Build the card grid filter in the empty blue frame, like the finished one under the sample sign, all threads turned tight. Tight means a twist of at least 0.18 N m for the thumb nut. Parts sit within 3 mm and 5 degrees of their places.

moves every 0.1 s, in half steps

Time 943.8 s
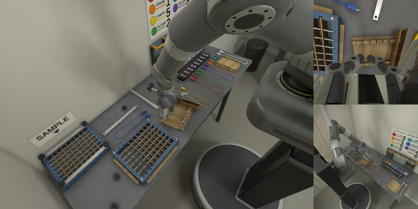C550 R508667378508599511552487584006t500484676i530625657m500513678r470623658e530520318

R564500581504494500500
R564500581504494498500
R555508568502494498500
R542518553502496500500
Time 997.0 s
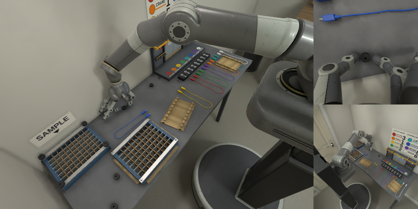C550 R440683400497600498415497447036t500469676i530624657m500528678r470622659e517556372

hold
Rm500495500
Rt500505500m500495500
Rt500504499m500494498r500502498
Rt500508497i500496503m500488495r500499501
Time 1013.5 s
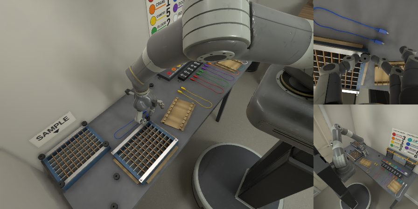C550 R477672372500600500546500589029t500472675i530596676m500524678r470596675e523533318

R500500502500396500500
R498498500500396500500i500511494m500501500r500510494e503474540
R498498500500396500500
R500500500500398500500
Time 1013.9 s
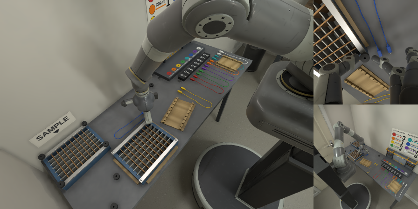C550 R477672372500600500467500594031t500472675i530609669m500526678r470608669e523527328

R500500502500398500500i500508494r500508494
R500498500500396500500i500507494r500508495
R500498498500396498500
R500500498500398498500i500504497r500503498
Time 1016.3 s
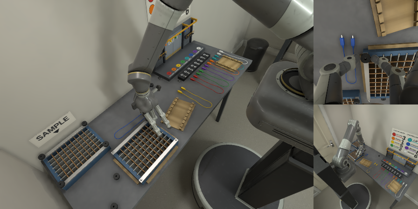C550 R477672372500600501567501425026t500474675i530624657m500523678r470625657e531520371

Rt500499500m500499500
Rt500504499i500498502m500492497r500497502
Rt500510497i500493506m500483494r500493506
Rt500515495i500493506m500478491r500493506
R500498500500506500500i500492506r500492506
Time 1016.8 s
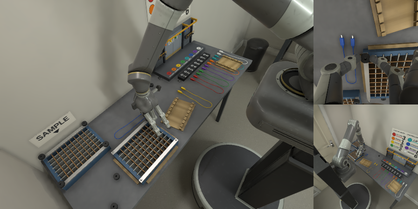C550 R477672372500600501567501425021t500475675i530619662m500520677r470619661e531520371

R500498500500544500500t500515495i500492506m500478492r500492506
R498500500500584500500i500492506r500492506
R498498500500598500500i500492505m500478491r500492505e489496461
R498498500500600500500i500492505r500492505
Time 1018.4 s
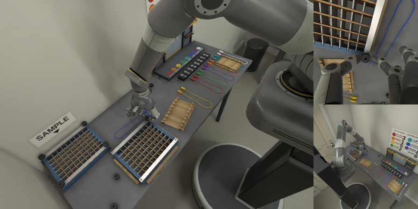C550 R476672372500600500419500559021t500476675i530594676m500520678r470595676e524524337

R504500504500600500500e494520448
R506500502500600500500
R506500502502600500500
R506500502502602500500
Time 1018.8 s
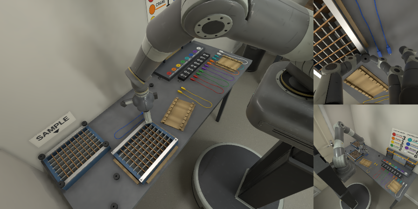C550 R476672372500600500485500599021t500476675i530594676m500520678r470595676e523529326

R506500502500602500500
R506500502500600500500
R506500502500600500500e498536452
R506500500500600500500
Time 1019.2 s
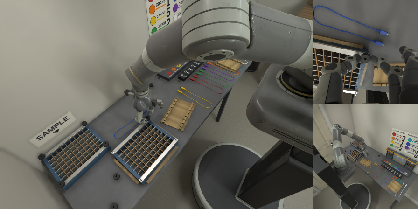C550 R476672372499600500560500580021t500476675i530594676m500520678r470595676e523536316

R506500498500600498500
R504500500500600498500
R502500500500600500500
R502498498500594500500t500513495m500479491
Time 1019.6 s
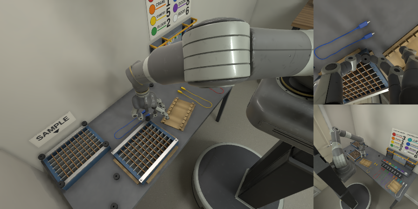C550 R477672372500600500599500514021t500476675i530594676m500520678r470595676e523543307

R500500498500558500500
Re501514488
R500498500500502500500
hold
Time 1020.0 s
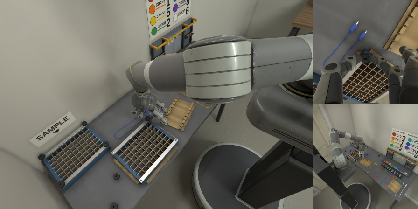C550 R477672372500600500599500487021t500476675i530594676m500520678r470595676e523547304

hold
R502498500500494500500t500510497m500483494
R502498500500488500500t500504499m500494498
R502500500500472500500t500499500m500501500
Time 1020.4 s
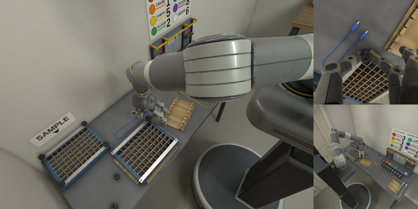C550 R477672372500600500600500492021t500476676i530594676m500521678r470595676e523546305

R502500500500452500500t500498500m500502500
R502500500500426500500t500497500m500503500
R500500502500404498500t500497500m500503500
R500500502500398498500
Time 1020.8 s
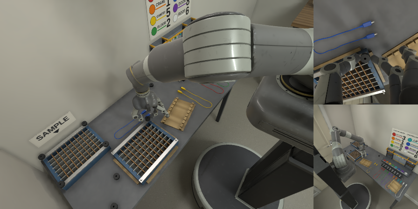C550 R477672372500600500589500546028t500472676i530594676m500524678r470595676e523540311

R500498500500396500500t500499499e501466536
R500498500500396502500
R500498500500396500500i500513493m500502500r500513493
R500500502500396500500i500519490r500516491
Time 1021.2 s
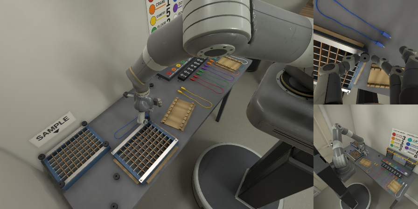C550 R477672372500600500528500596030t500471675i530596675m500525678r470597675e523532320

R498500502500398500500t500500501i500520489r500517490
R498498500500398498500i500516489r500513491
R500498500500396498500r500510493e503478544
R500500500500398500500i500506495r500508495
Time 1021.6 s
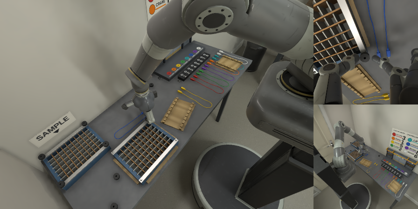C550 R477672372500600501449500586032t500471676i530618662m500527678r470616663e524526331

R500500500500398500500i500505496r500506496
R500500500500396500500i500504497r500505496
R500498498498396500500
R502500498500398498500i500502498e505490542
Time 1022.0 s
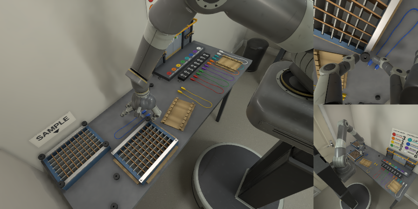C550 R477672372500600500402500522032t500471676i530624658m500527678r470623658e525522342

R500500500500398498500i500501499
R500500498500398500500
R500500502500398500500
R502500500500398500500e507494538
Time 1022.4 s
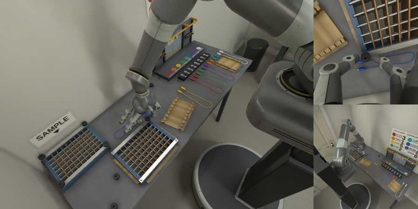C550 R477672372500600501417500444032t500471676i530625657m500527678r470624657e527520352

R502498500500398500500
R502500500500398498500
R502500500500398498500
R502500500498398500500
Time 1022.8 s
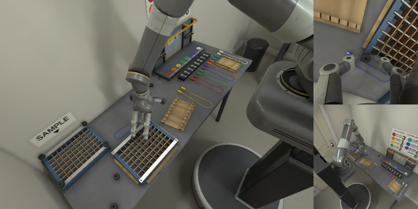C550 R477672371500600501484501401032t500471676i530625657m500527678r470624657e528519361

R502500500498398500500
R502500502500398500500e509504533
R500500500500406500500
R500500500500442500500
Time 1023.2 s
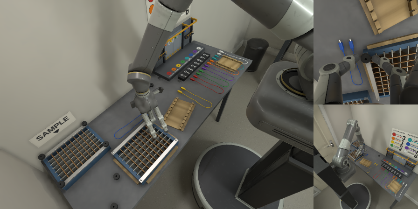C550 R477672371500600500559500419032t500471676i530625657m500527678r470624657e531520370

R500500502500482500500
hold
hold
Rt500505500m500495500
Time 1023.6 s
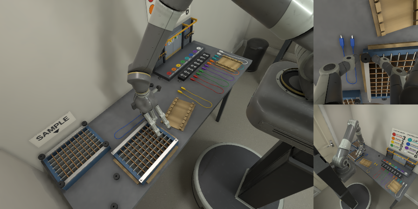C550 R477672371500600500565500424032t500471676i530625657m500527678r470624657e531520371

hold
Rt500505500m500495500
Rt500503499m500496499
Rt500508497i500495505m500487495r500495504
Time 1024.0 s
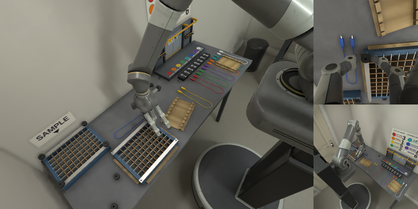C550 R477672372500600500565500424024t500475676i530625657m500523678r470624657e531520371

Rt500514495i500493506m500479492r500493506
R500500500500524500500t500515495i500493506m500477491r500493506
R500498498500566500500t500515494i500492506r500492506
R498498498500592500500i500492506r500492506
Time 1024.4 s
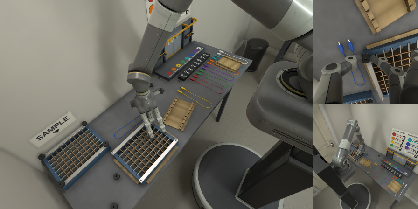C550 R477672371500600500536500407021t500477675i530616664m500521677r470615665e530520368

R498498500500600500500i500492506r500492506
R498498500500602500500i500492505m500477491r500492505e490496455
R498498500500600500500t500514495i500492505r500492505
R498498500502600500500i500493504r500494504
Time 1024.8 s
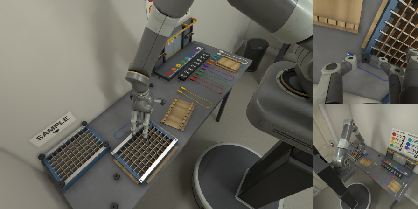C550 R477672371500600500459500409021t500477675i530606671m500521678r470606671e528519359

R500498502502600500500i500492504r500493504
R500498502500600502500
R500498502500600502500i500494503r500498501
R500498504500600500500i500494502r500498501
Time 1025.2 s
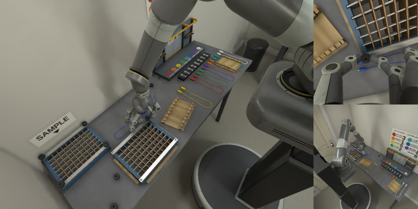C550 R477672371500600500406500466021t500477675i530598675m500521678r470601674e526520351

R500498502500600500500e490510451
R500498502500600500500
R502498504500600500500
R502498504500600500500
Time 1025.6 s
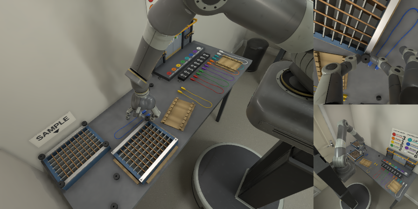C550 R476672371500600500410500543021t500477675i530594676m500522678r470599675e525522340

R504498504500600500500
R504500504500600500500e494522448
R506500504500600498500
R506498504502600498500
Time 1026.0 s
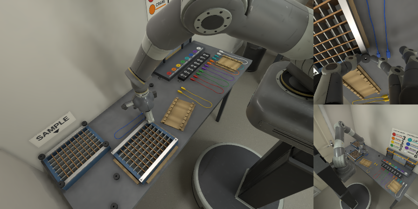C550 R476672372500600500467500594021t500477675i530594676m500521678r470599675e523527329

R508498503502600500500
R508500501500600500500
R508500501500600500500
R506500502500600500500
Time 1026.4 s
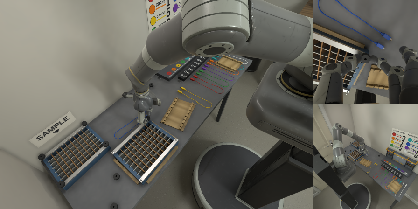C550 R476672372499600500544500590021t500476676i530594676m500521678r470599675e523533319

R506500500500600498500e500538450
R506500500500600498500m500479492r500499500
R504500500500600500500
R504500498500600500500
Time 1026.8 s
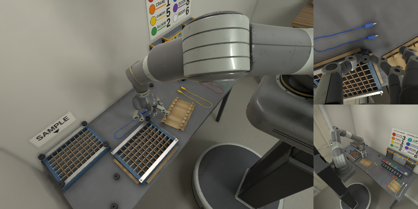C550 R477672372500600500595500532021t500476676i530594676m500521678r470598675e523541310

R504500498500600500500t500513495m500480492r500497501
R502498498500578500500
R502498498500536500500r500497501
R502500498
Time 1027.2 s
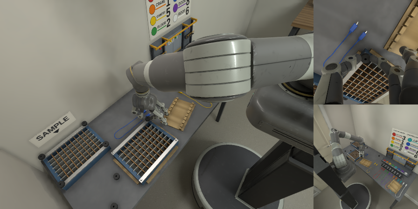C550 R477672372500600500599500487021t500476676i530594676m500521678r470595676e523547305

hold
hold
R502498498500494500500t500507498m500490497e500504498
R502498498500488500500t500501500m500499500
R502498498500470498500t500499500m500501500
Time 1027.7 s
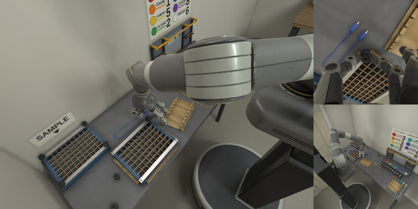C550 R477672372499600501600501491023t500475676i530594676m500522678r470594676e523547304

R502500500500450498500t500498500m500503500
R502500500500424500500t500497499m500504499
R502500502500404500500i500502499r500502499
R500500502500396500500t500498500i500504498r500504498
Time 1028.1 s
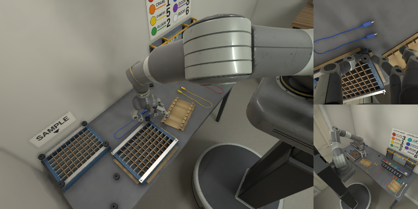C550 R477672372500600501589500545030t500472676i530595676m500525678r470595676e523540310

R498498502500396500500t500499500i500507497r500507497e499466538
R500498500500396500500
R500500500500398498500i500511494m500501501r500512493
R500500502500398498500i500513492r500514491
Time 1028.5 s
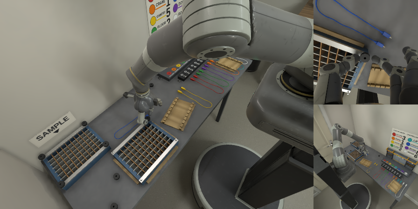C550 R477672372500600501528499596032t500471676i530602672m500526678r470603673e523533319

R498498502500398500500i500514492r500515490
R500498500500398500500i500510494r500510493e504472546
R500500500500398500500i500506496
R500500500498398500500r500503498
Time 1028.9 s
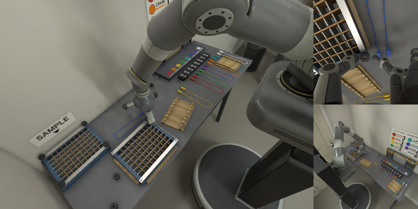C550 R477672372500600501450499587033t500471676i530617664m500527678r470617663e523526330

R500498500500398498500i500505496r500504497
R500498500500396498500i500506495r500505496e505486540
R500500498500398500500r500505496
R500500498500398500500i500504497
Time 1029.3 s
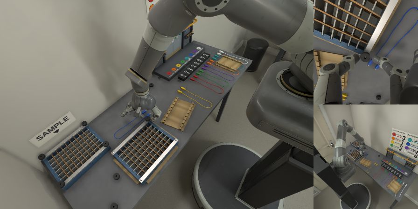C550 R477672372500600501403500524033t500471676i530622659m500527678r470622659e525522341

R500498500500398500500
R500500500500398498500r500501499
R502502500500398498500
R502500500498398500500e507494542
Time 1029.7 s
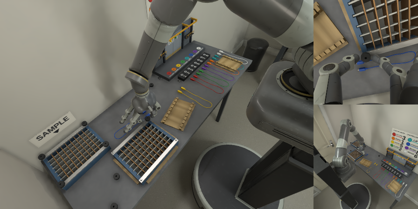C550 R477672371500600501416500445033t500471676i530625657m500527678r470624657e526520351

R502498500498398500500
R500498498500398500500
R500500500500398500500
R502500500500398500500
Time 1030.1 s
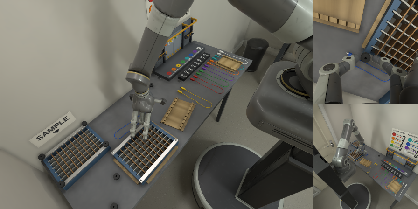C550 R477672371500600500482500402033t500471676i530625657m500527678r470625657e528519361

R502500502500400500500
R502500500500398500500
R502502500500404500500
R500500502500444500500
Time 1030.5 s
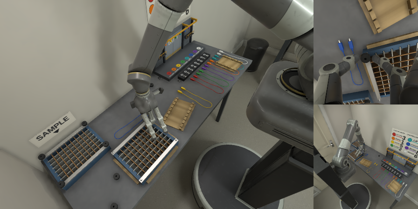C550 R477672371500600500557500418033t500471676i530625657m500527678r470625657e531520370

R500500500500484500500
hold
hold
Rt500504500m500495500
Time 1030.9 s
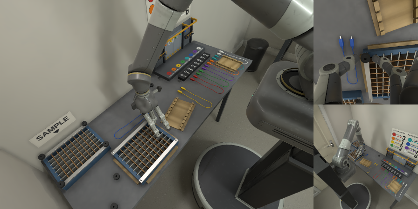C550 R477672371500600500563501422033t500471676i530624657m500527678r470625657e531520371

Rt500505500m500494500
hold
Rt500501500m500499499
Rt500505499i500499501m500491497r500498502
Rt500511496i500495504m500482493r500493506
